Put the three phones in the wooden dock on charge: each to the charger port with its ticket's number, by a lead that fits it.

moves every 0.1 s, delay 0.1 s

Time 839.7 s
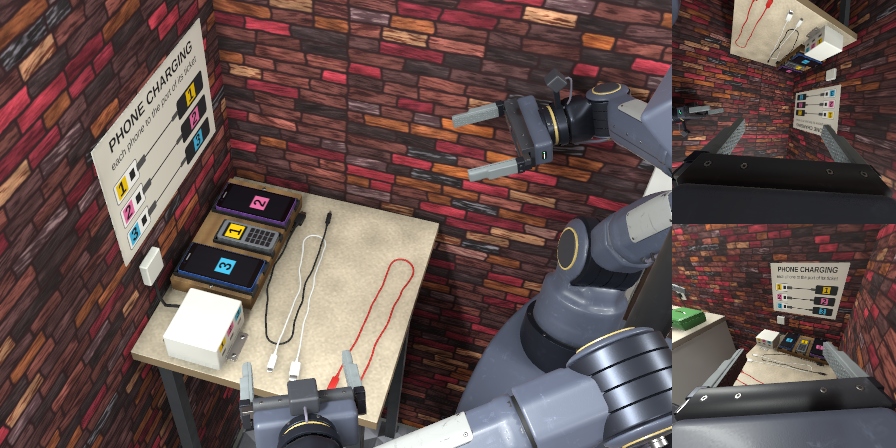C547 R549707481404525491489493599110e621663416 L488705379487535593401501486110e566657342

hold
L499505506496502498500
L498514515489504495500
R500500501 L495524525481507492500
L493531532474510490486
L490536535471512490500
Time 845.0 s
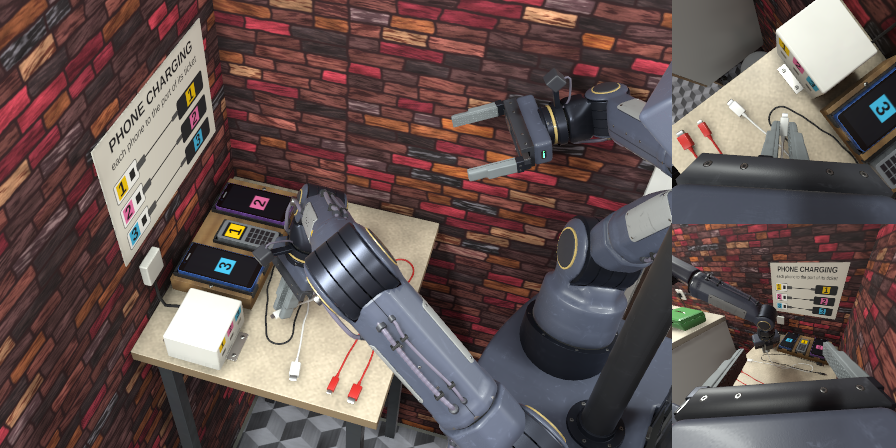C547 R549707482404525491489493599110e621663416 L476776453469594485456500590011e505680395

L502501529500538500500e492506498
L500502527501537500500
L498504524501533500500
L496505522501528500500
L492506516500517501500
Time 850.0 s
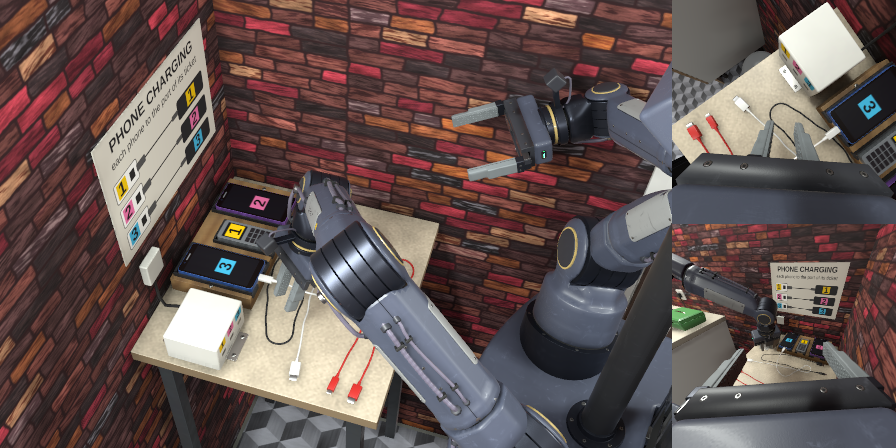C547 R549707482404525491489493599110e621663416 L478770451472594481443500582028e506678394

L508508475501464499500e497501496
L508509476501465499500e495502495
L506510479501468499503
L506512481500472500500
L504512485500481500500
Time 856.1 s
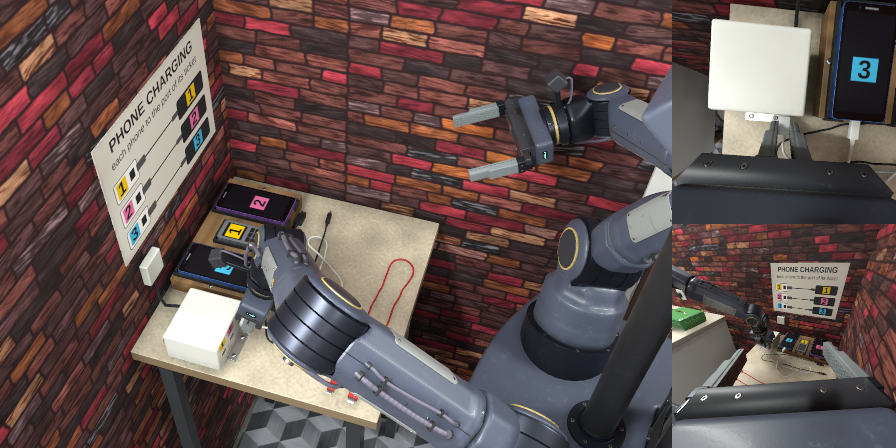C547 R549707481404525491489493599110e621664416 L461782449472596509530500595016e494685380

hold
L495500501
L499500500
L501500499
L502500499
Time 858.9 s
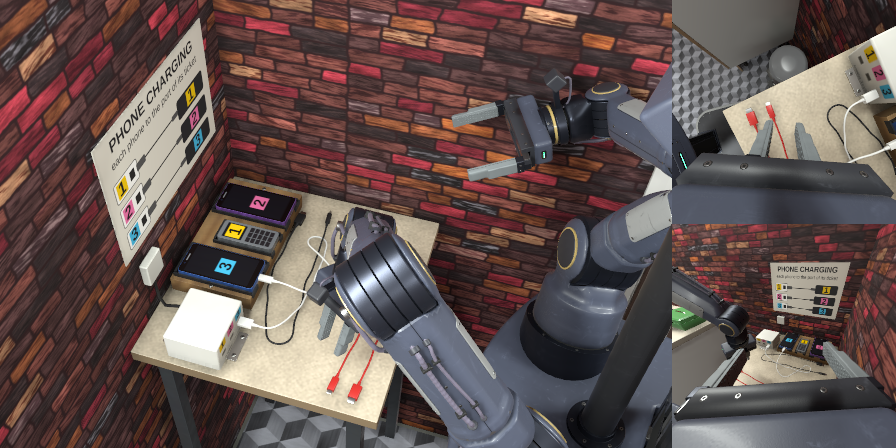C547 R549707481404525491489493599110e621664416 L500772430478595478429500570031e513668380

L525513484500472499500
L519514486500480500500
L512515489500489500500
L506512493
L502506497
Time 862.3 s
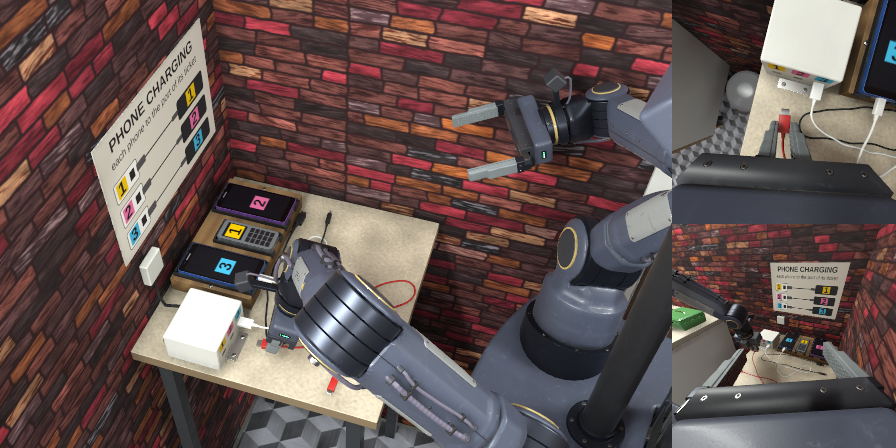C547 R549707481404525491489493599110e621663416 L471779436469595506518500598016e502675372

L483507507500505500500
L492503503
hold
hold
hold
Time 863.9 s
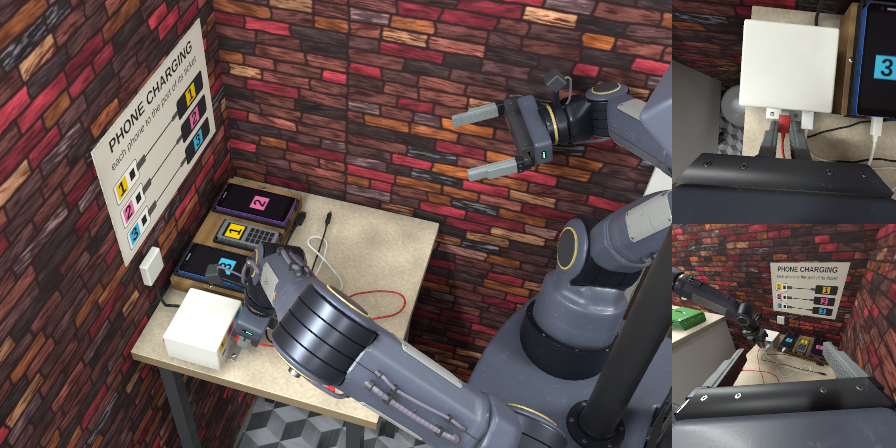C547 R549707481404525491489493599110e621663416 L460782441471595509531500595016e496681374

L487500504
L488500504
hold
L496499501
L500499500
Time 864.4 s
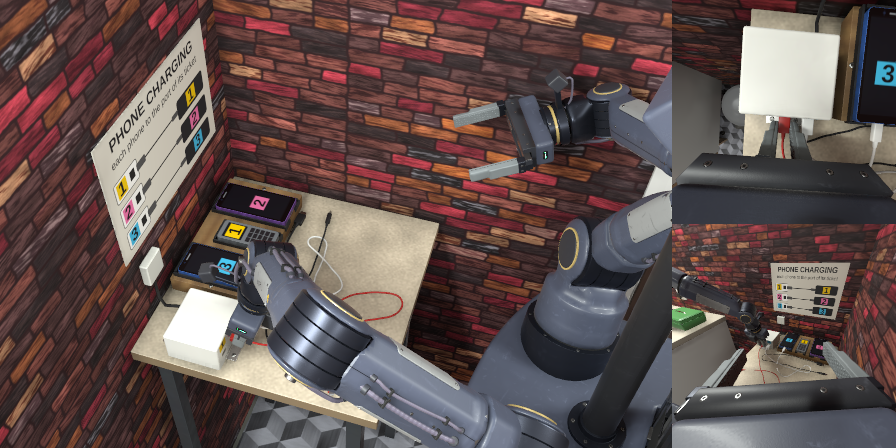C547 R550707481404525491489493599110e621664416 L459782441472596509531500595016e494683374

L502499499
L503499499
hold
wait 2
L503499499500500500510
L503499499500500500509
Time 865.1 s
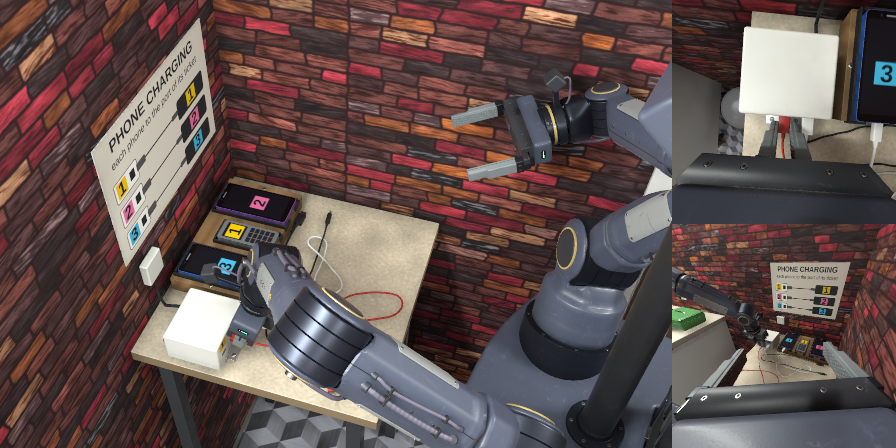C547 R549707482404526491489493599110e621664416 L459782441470595510531500595016e495682373

hold
hold
hold
hold
L504492502
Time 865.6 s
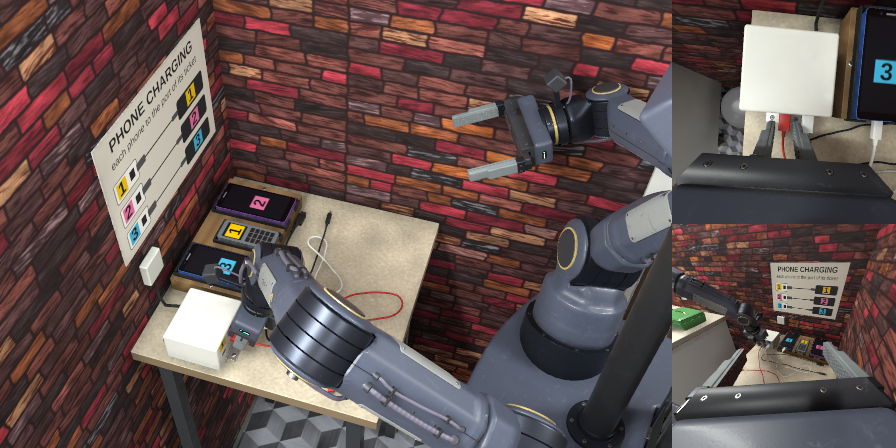C547 R549707481404525491489493599110e621664416 L459782441470595510531500595025e496682373

L510479507500501500500
L517470518498509500500
L522471530496520501500
L523478540494529503500
L522485544494533504500e496509521
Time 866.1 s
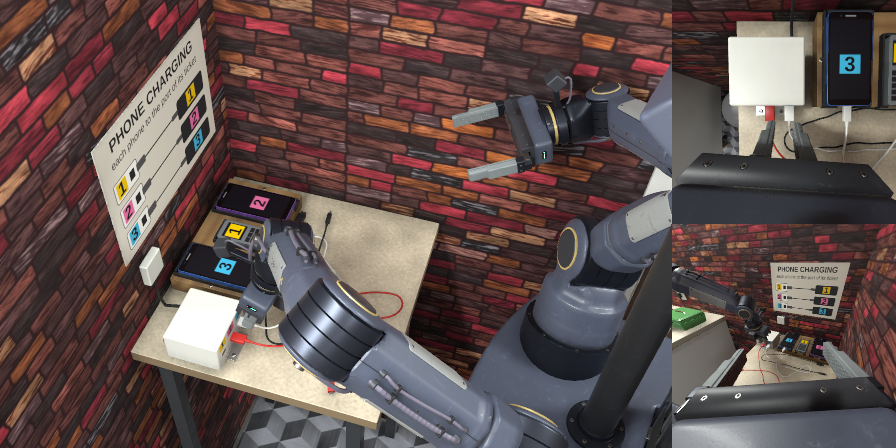C547 R549707481404525491489493599110e621664416 L465772448471595511543502590025e498679375

L520490546494534504500
L520494548495534505500
L519497550496533506488
L519500552497533506500
L518502552497533507500
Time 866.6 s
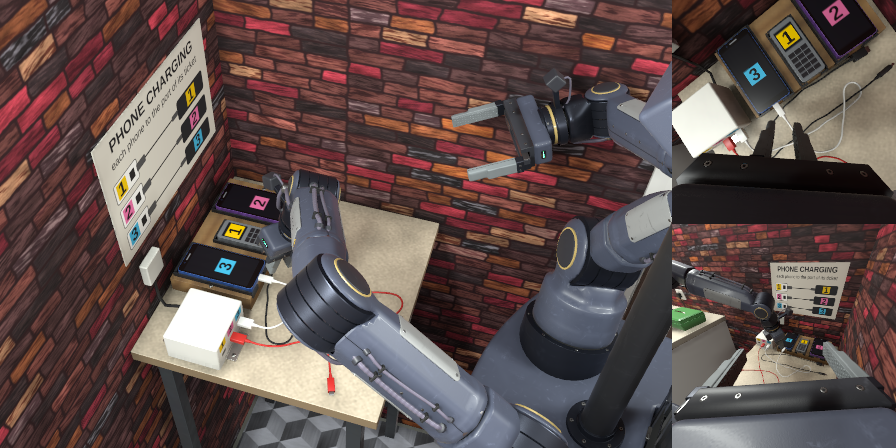C547 R549707482404526491489493599110e621664416 L475767473472594519586515549025e497685388

L517504552498534507500e498523532
L516507550500534507500e497526530
L514509547501534507500e498526526
L513511544501532507500e500526525
L510514540502527506500e500526524
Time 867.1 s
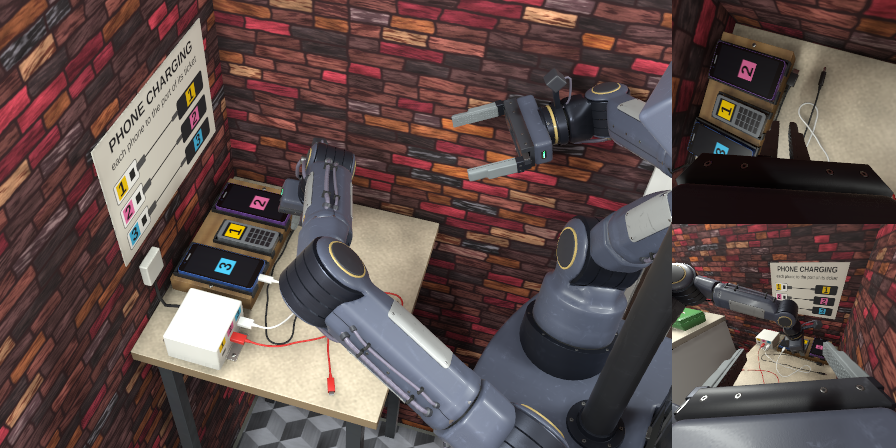C547 R549707482404525491489493599110e621664415 L483771499477592531596527492013e496697405

L506515531502517504500e501523520
L502514521501509503500
L501510511
L500504503501500500500
L500500500
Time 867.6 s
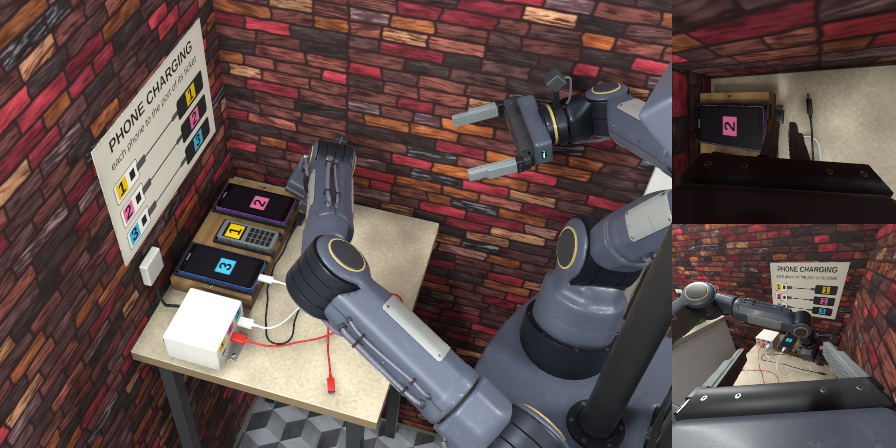C547 R549707482404525491489493599110e621663416 L486778514481590538588533466013e497707415

hold
hold
hold
L499507502
L497514506500500501500
L496519508
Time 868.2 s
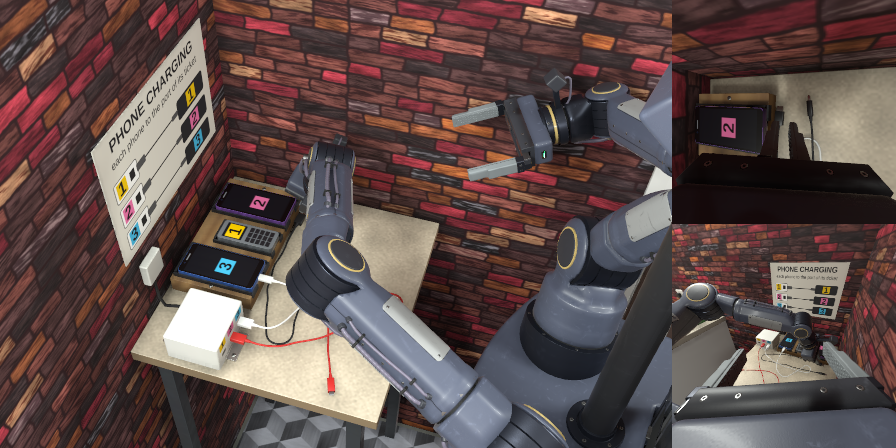C547 R549707482404525491489493599110e621663416 L486779514481590539588533466013e497708415

L496518508
L497514506
L498509504
L500504501
hold
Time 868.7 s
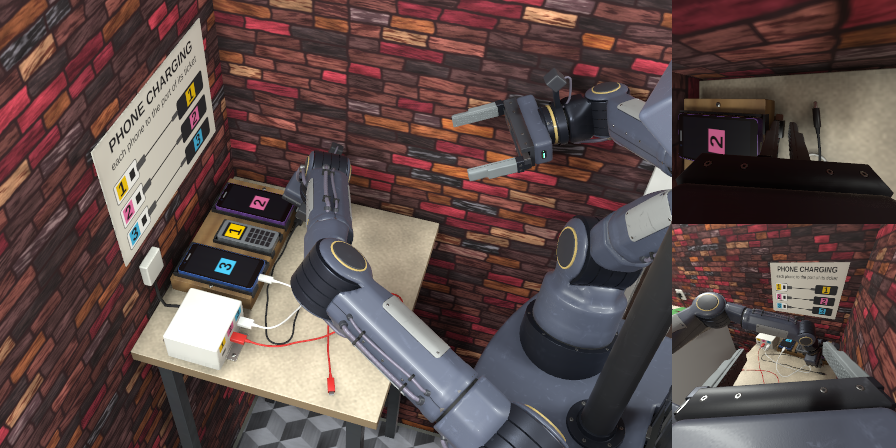C547 R549707482404525491489493599110e621663416 L484787518480590539588534466013e498714420

L503501498
L507501497
L512501496
L515502495
L514502495
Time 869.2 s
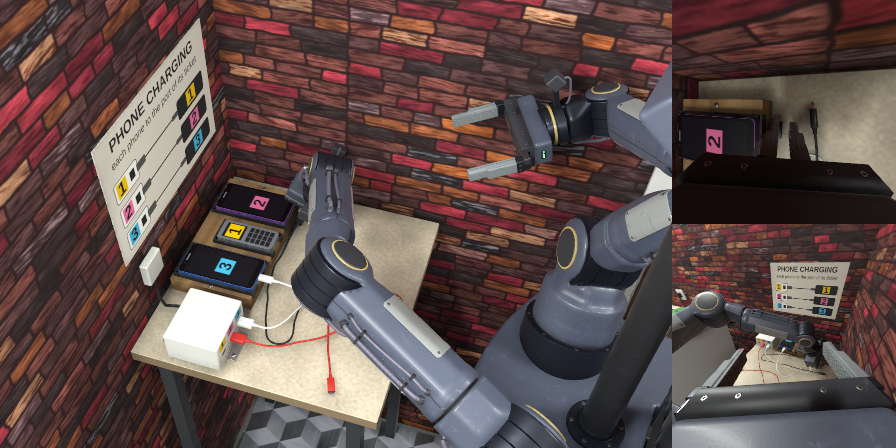C547 R549707482404525491489493599110e621663416 L486787518480590539588535467013e499713419

L512499495
L508494496499501497500
L503489496498501494513
L497486496496500488500
L496487494494500483500e492518499
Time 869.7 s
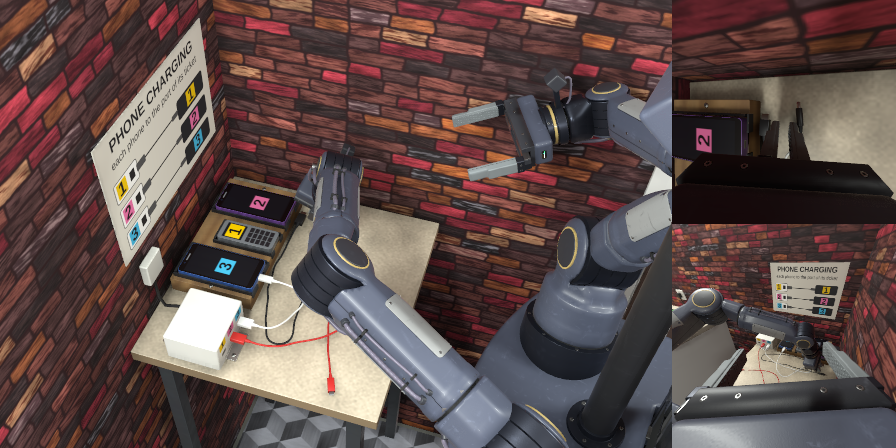C547 R549707482404525491489493599110e621663416 L490785516483591538589531465013e498711418

L494489493494500481500
L494492493495500483500
L494494494497500489500
L495495495498500494500
L497497497
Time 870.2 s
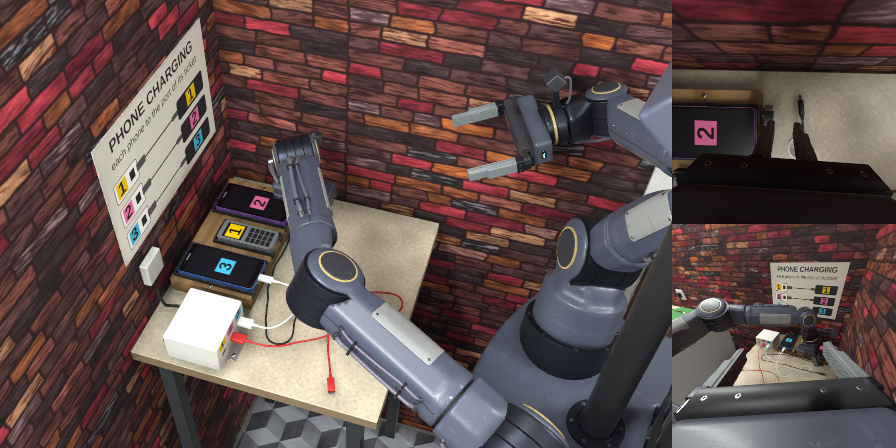C547 R549707482404525491489493599110e621663416 L487781513509595530593502464025e496719419

hold
hold
hold
hold
L502499501500492500500
L503498503500482500500
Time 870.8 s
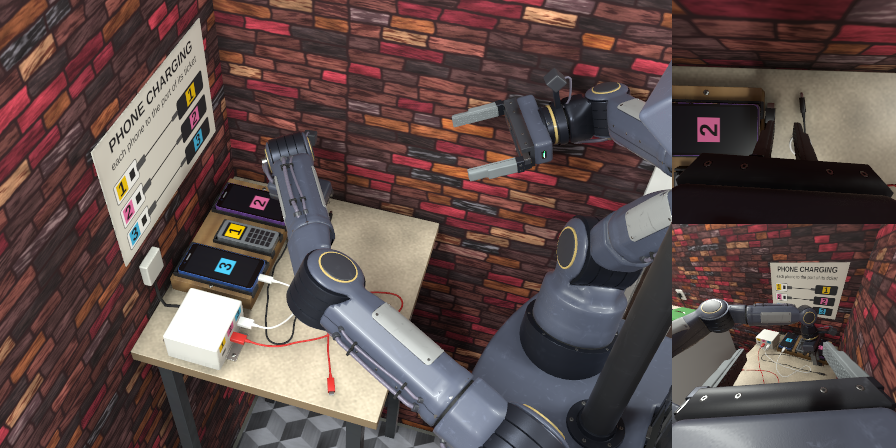C547 R549707482404525491489493599110e621663416 L486780513511595529593500464025e496719419

L503497503499473500500
L501498503499468500500
L500499503499465500500
L501499502499464500503e511492509
L501499502499463500500
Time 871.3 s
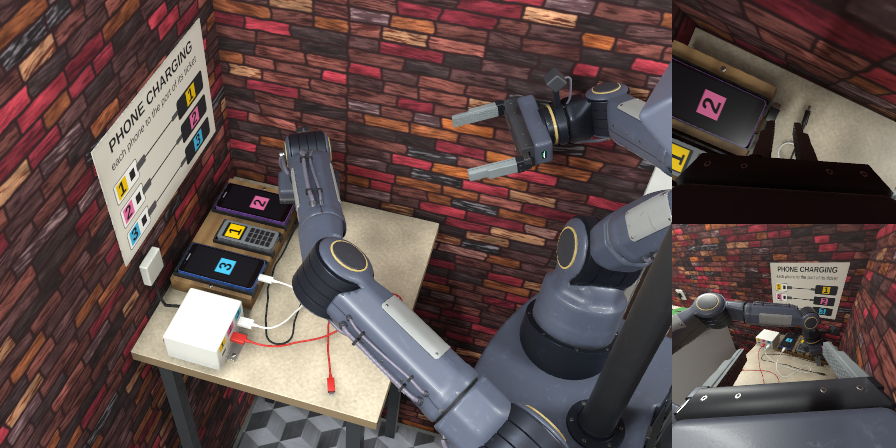C547 R549707482404525491489493599110e621663416 L487780515497596529599500510025e499714421

L501500501499464499509
L500500502499463499500
L500500501499463499507
L501500502499463499500
L500501501499466499504
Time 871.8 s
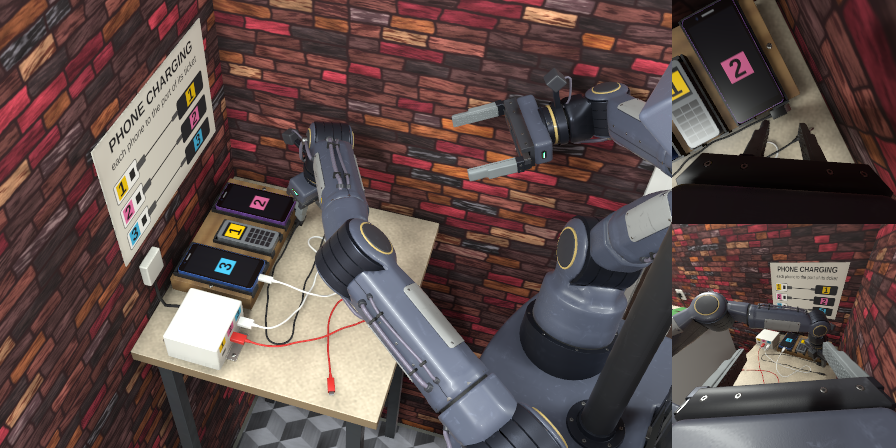C547 R549707482404525491489493599110e621664416 L487780516482596520573500569041e508712428

L500501501499469499500
L500501501499475499500
L501501502500482500500
L500502502500488500500
hold
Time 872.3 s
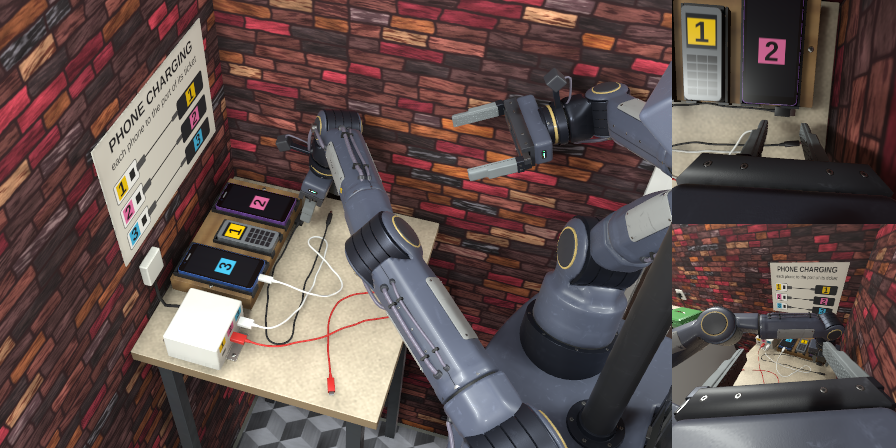C547 R549707482404525491489493599110e621664415 L487781517476597508531500595045e518718437

hold
hold
hold
hold
L499505499500499500500
L497512499
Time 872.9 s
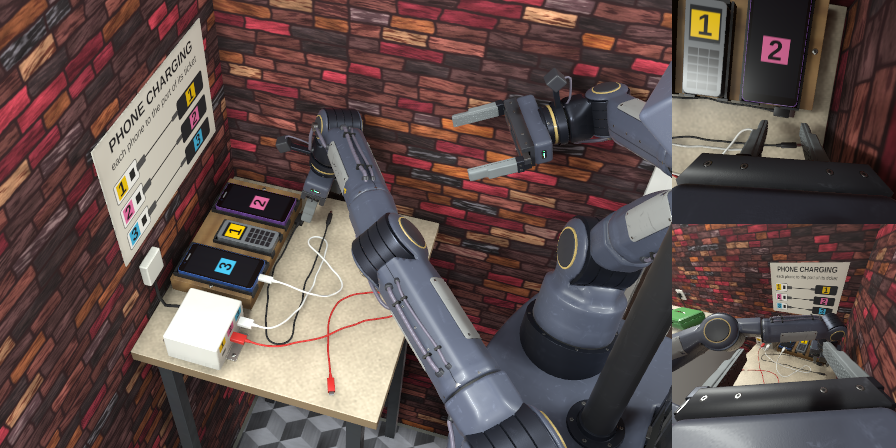C547 R549707482404525491489493599110e621664416 L487782518476597506526500597045e520721438

L497515499500499500500
L497514499501499501500
L497510500
L498506499
hold
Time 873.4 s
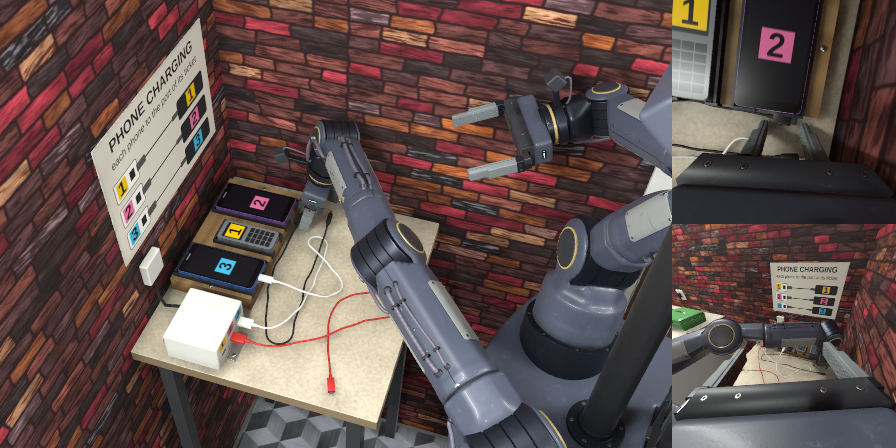C547 R549707482404525491489493599110e621664416 L485788518475597506524500597045e520725439

L500501499
L500500499
L500500499500500500496
hold
hold
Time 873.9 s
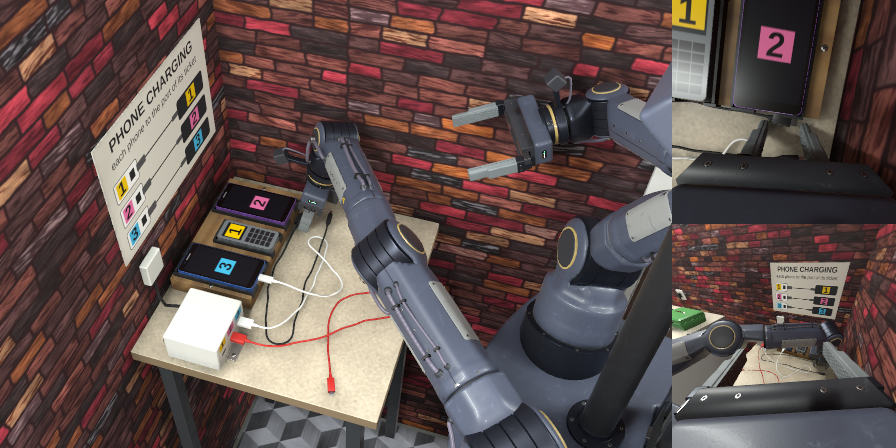C547 R549707482404525491489493599110e621664416 L485789518475597506524500597045e520725439

L500500499500500500496
hold
L501500499500500500496
hold
L501500499500500500496
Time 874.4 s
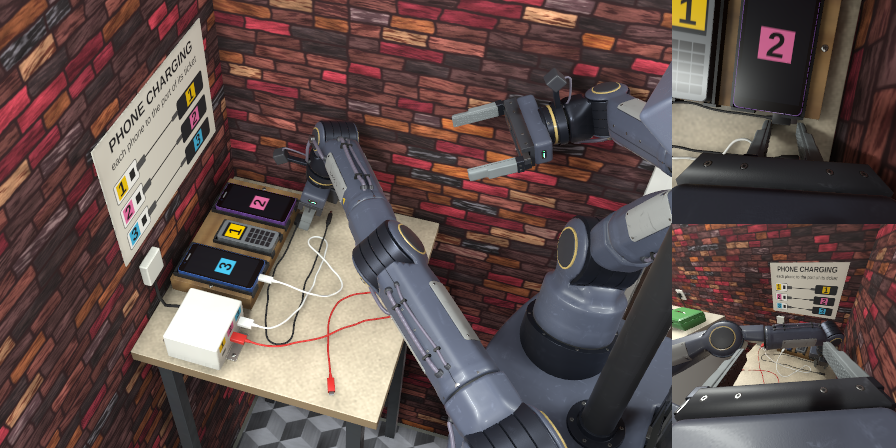C547 R549707482404525491489493599110e621663416 L485789518475597506524500597035e520726439

hold
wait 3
L502498498
L504497497
L508496495
L512497493
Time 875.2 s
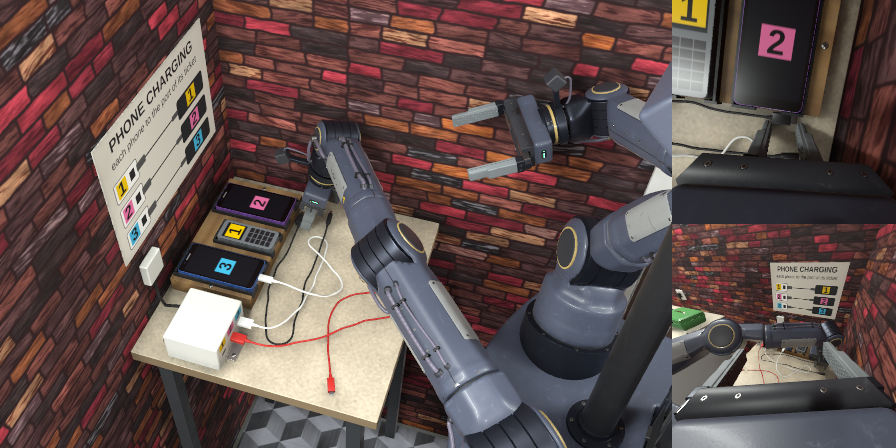C547 R549707482404525491489493599110e621664416 L486789518475597506524500597034e520725439

L512498492e489485490
L511500493
L507501496
L504501497500500500510
L502500498500500500509
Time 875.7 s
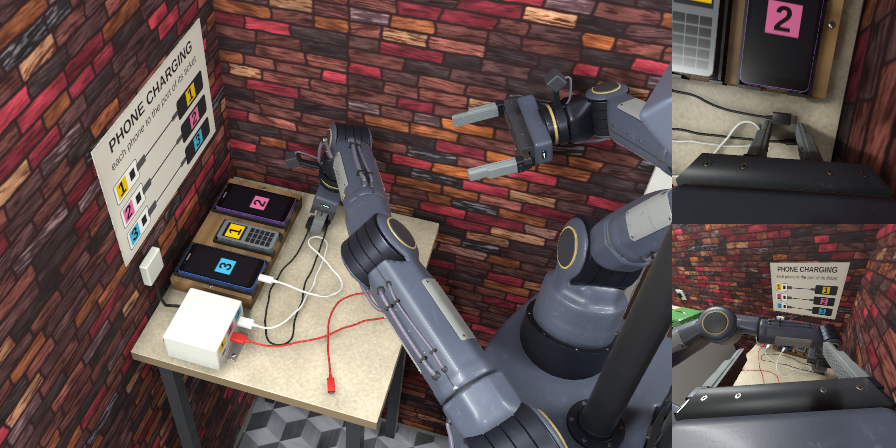C547 R549707482404525491489493599110e621663416 L491789515475597506524500597034e516718435

hold
L500499499
L500498499501501500500
L499489498501504500500
L498479497500510500500
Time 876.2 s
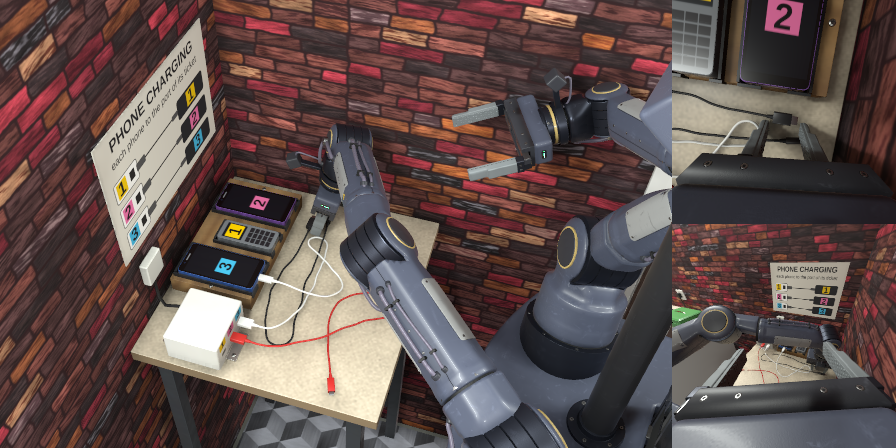C547 R549707482404525491489493599110e621663416 L491789515475597507525500597043e516718435

L498480498500521501500
L498487498501531501496
L498492498501536501500
L497493498501538501500
L498495498501538501500
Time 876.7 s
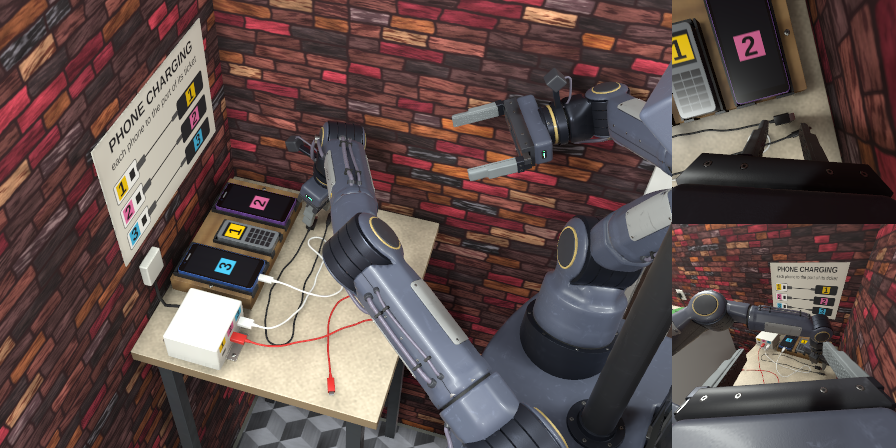C547 R549707482404525491489493599110e621663416 L490781515480596518566500575043e509710428

L498495497501537501500e480503483
L498496497501537501496e481507485
L498497497502537501500e482509487
L498498496502537500496
L498499495501537500500
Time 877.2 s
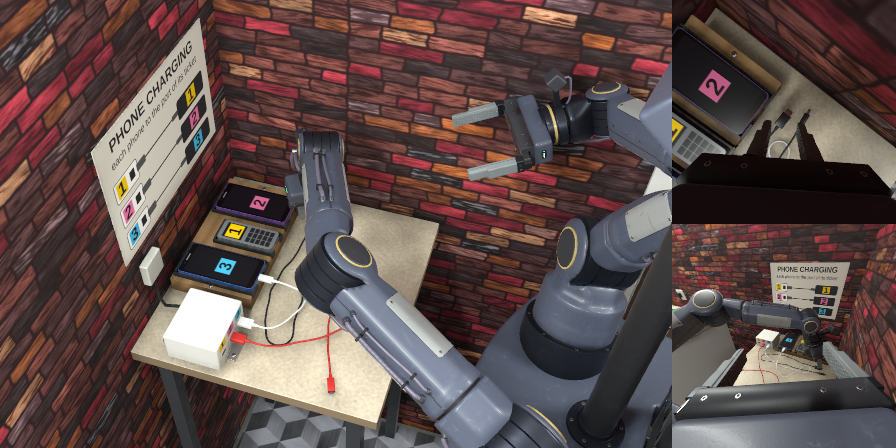C547 R549707482404525491489493599110e621663416 L488779514495595529598500518031e500711420

L498500495501532500500
L499501496501527500500
L498501495501520500500
L497500496501512500500
L498500497501506500500
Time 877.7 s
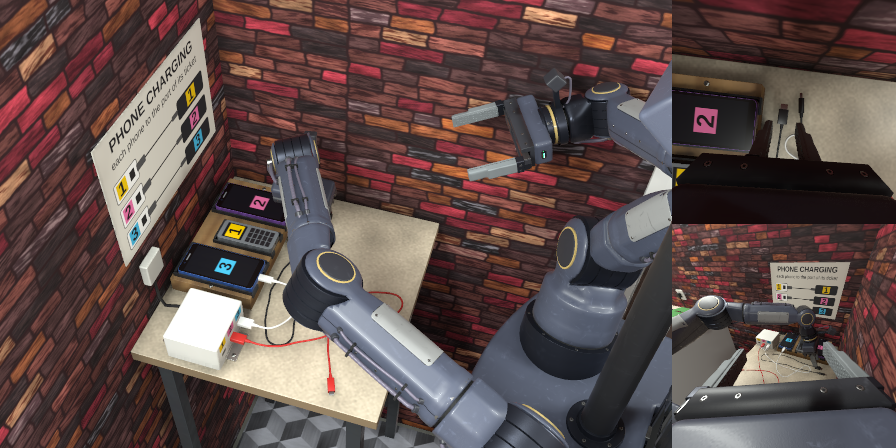C547 R549707482404525491489493599110e621663416 L487780512509595530596500471031e495717417

hold
hold
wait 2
L501506501499500500496
L501513504
L502517505
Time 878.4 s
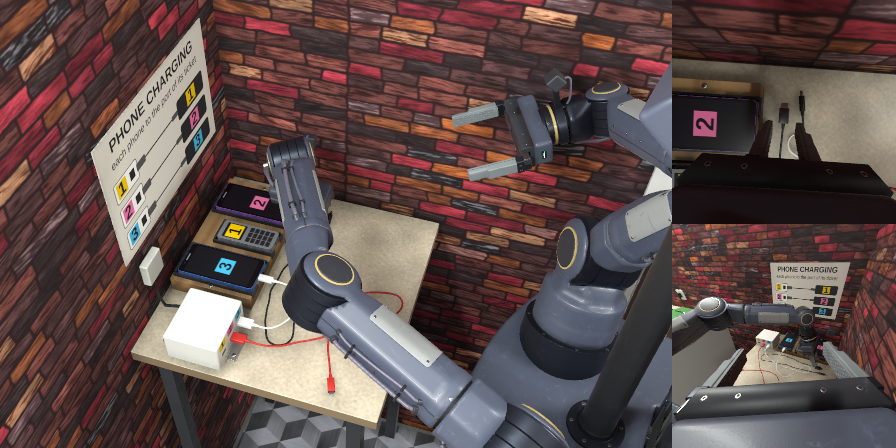C547 R549707482404525491489493599110e621663416 L487782512510595529595500467031e495718417

L502515505
L502511503500500501471
L502507502
L501504500
hold
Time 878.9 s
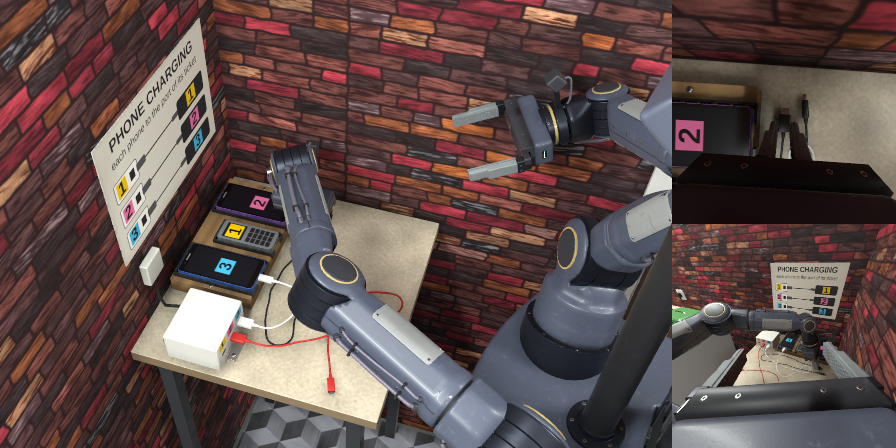C547 R549707481404525491489493599110e621663416 L487787514510595529595500468016e496722420

hold
L500492494500499500500e495496494
L499480486500496500500e490486484
L496471472500487500500e483472467
L494473459500478500500e482462457
L492479451500472500500
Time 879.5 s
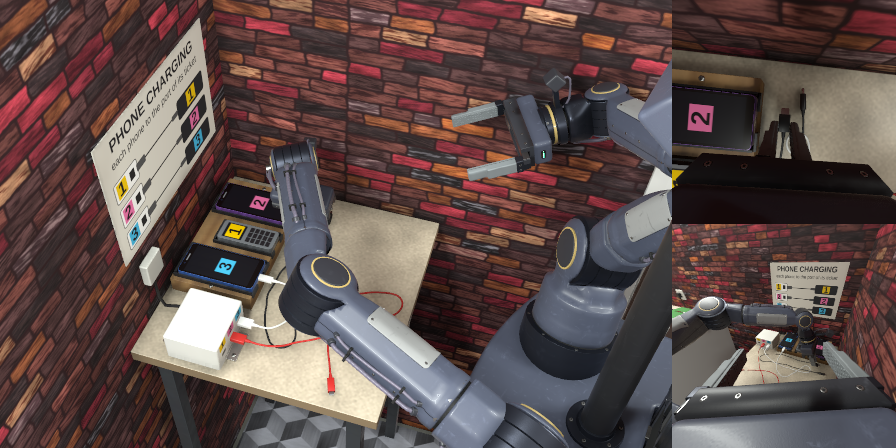C547 R549707482404525491489493599110e621664416 L487781509507595530597500475016e493717414

L492486448500470499500
L492491447500471499500
L491493446499472500500
L489494444499471500500e506467460
L488496444499471500500e508472462
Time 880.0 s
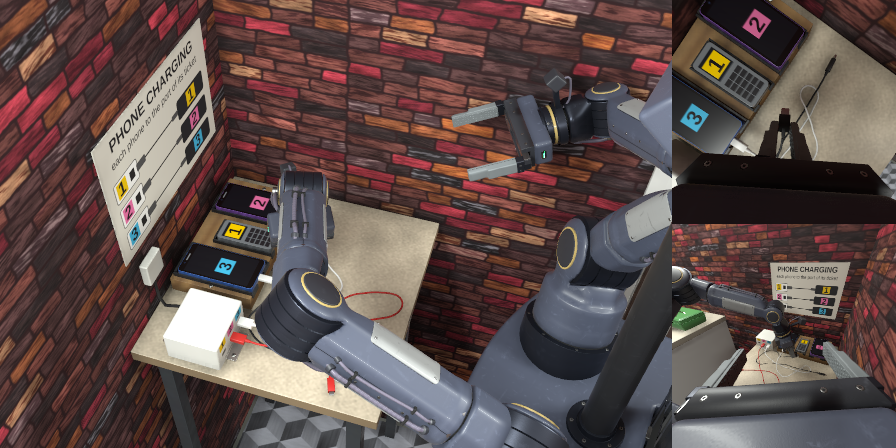C547 R549707482404525491489493599110e621663416 L482774482492595530597501526016e490695390

L487499444500471500500
L487501444500471500500
L486502445500471500500
L485504447499471499500
L484506450499470500500
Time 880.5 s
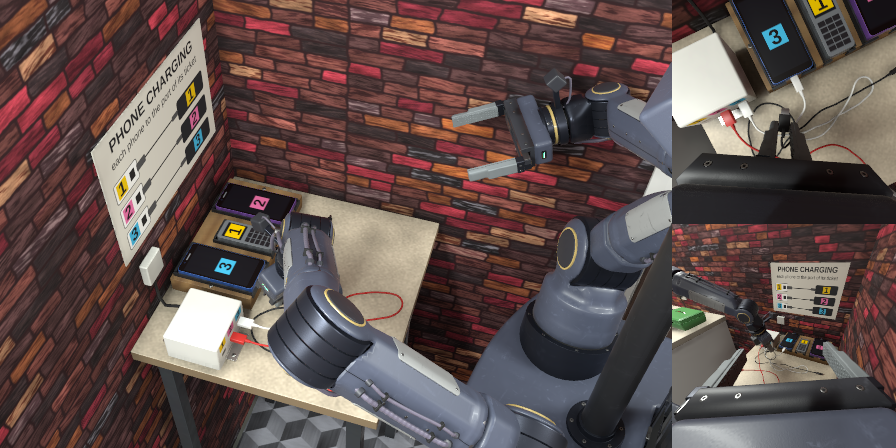C547 R549707481404525491489493599110e621664416 L475774454478595522572500570016e496681372

L483507455500471500500e508491486
L481509463500475500500
L479511471500482500500
L480510483500490500500
L485508493
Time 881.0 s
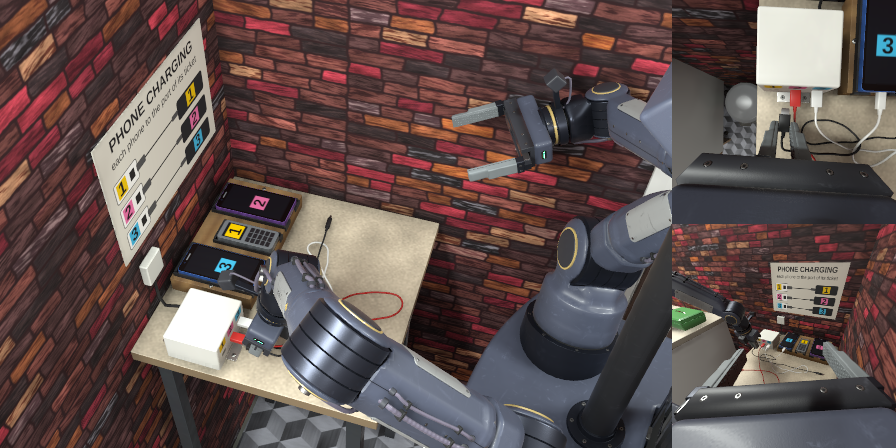C547 R549707481404525491489493599110e621663416 L465778433471595510533500594016e499677365

L492504499
hold
hold
hold
hold
hold
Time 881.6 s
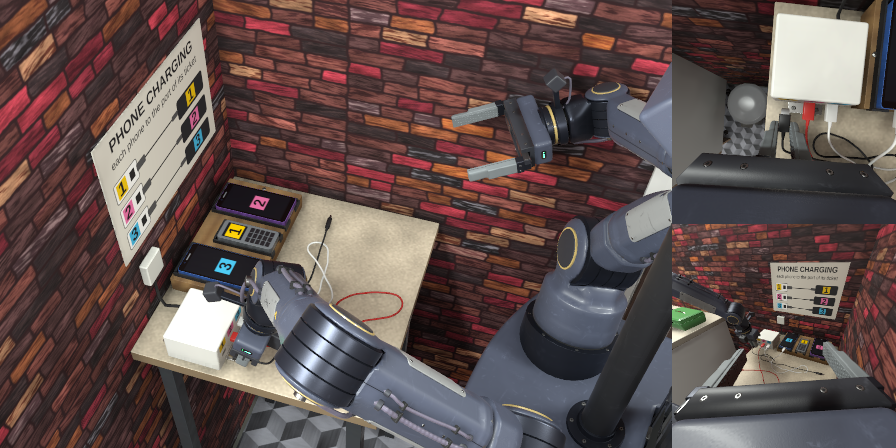C547 R549707481404525491489493599110e621663416 L461781431471595509530500595016e498679365

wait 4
L502499500
hold
L501499500
hold
L500500500
L498501501
L496501502
L494501502
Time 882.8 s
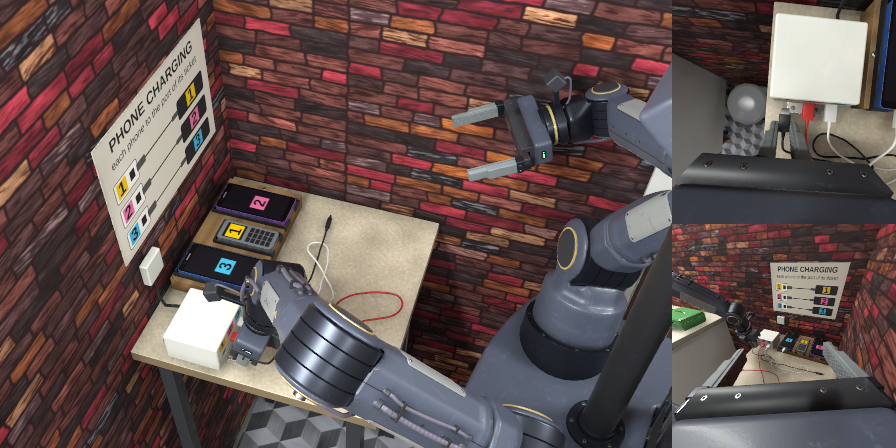C547 R549707481404525491489493599110e621663416 L461781431471595509530500595016e497679366

L494500502
L492499503
L491499503
L489499504500500500500
L487499504
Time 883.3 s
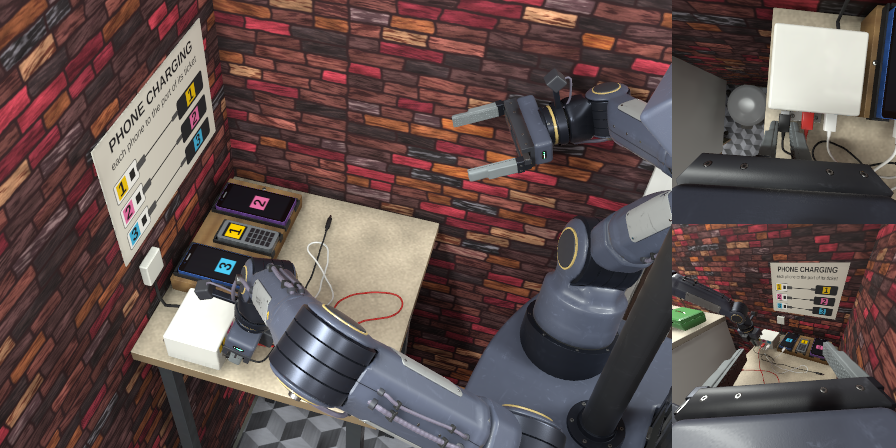C547 R549707481404525491489493599110e621663416 L458781433472595509530500595016e496681367

L488499504
hold
L496499502
L500499501
L502499500
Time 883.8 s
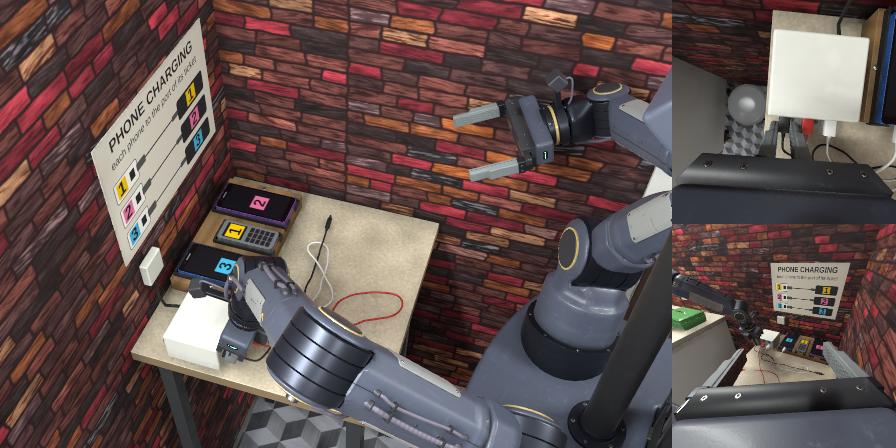C547 R549707481404525491489493599110e621663416 L456781433473596508530501595016e495682367

L503499500
hold
hold
L503499500500500500500
hold
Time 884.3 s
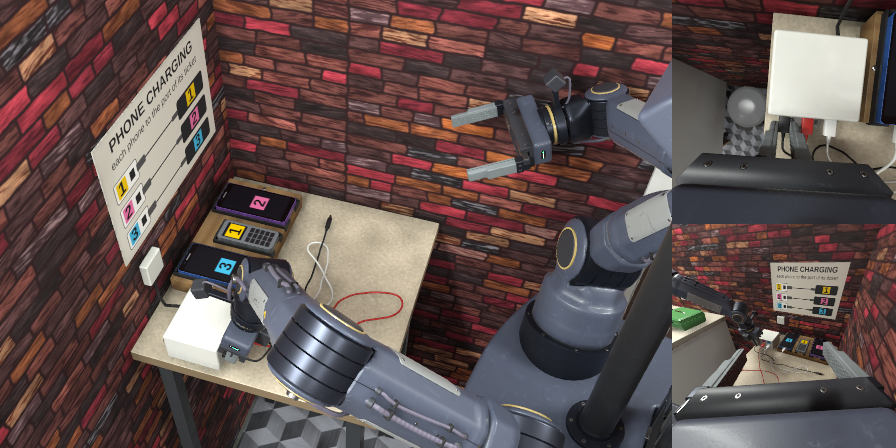C547 R549707481404526491489493599110e620663416 L456781433471595509530500595016e496681367

hold
L501499500500500500500
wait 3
L501499500500500500510
L501499500500500500509
hold
hold
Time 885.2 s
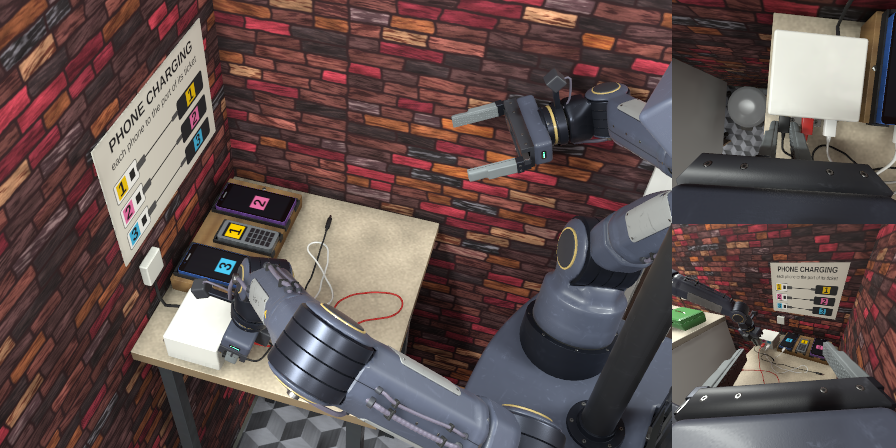C547 R549707481404525491489493599110e621663416 L456781433471595509530501595021e496681367

L502498500
L507488503
L515475509500502500500
L522469523500511500500
L527473538500522500500
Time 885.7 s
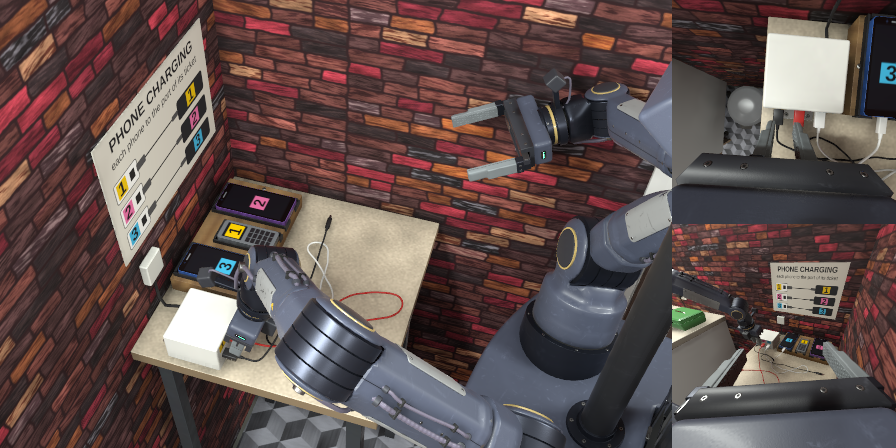C547 R549707481404525491489493599110e621663416 L460775436471595509533501595025e498679367

L527481548501528501500
L528487553501532501500e491510517
L527493554501532501500e487516522
L526496555501532501500e487520526
L527500556501531501500e488523531
